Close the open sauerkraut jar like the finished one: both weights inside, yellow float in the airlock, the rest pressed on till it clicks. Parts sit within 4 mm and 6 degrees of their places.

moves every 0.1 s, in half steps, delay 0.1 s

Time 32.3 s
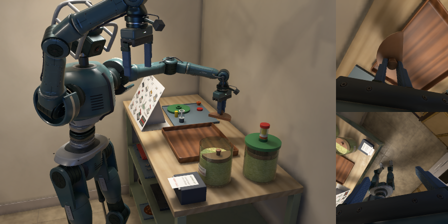C522 R478564493500600501456501410110e414544508 L578672673500600500429500430023e506607686

L500472395500472500500e520484462
L492474394500472500500
L485472396500470500500
L477472394498470499500
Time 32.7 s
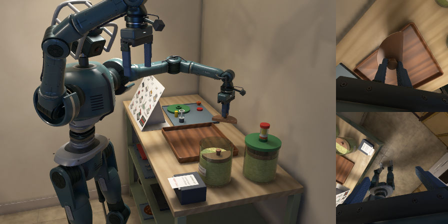C522 R478564492500600501456501410110e414544508 L578667650500600501446500416023e510604678

L472474397498472499500
L467476399500472500500
L463476400500472500500
L458476401498472499500
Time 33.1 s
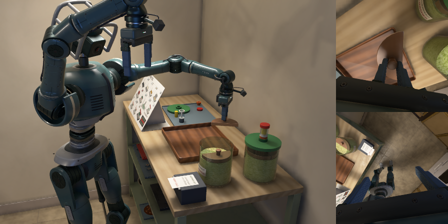C522 R478564493500600501456501410110e414544508 L571662627500600501465500406023e513601671

L456476402498472499500
L453478403499470502500
L451482403499470502500e510482449
L452486407500472500500e508482448
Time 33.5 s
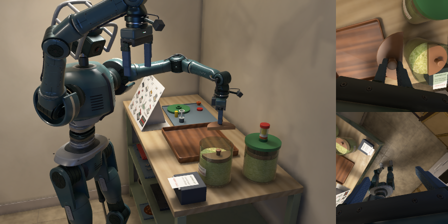C522 R478564493500600501456501410110e414544508 L562657605500600500487500401023e515598661

L461492426500478500500e505488458
L472500449498484499500e503494472
L487502475
L496500492500498500500
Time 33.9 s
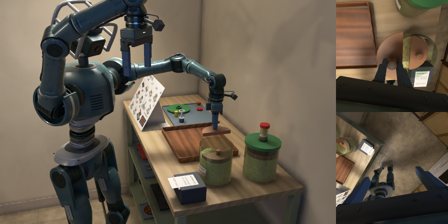C522 R478564492500600501456501410110e414544508 L554656590500600500501500400023e516596654

hold
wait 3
L499496502
hold
L499496502
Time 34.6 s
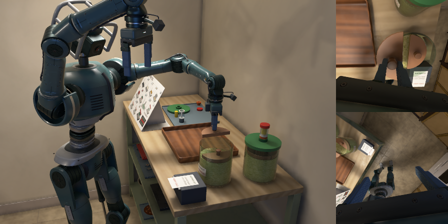C522 R478564492500600501456501410110e414544508 L554656590500600500502500400023e516596654

hold
hold
hold
L500500481
L501504465
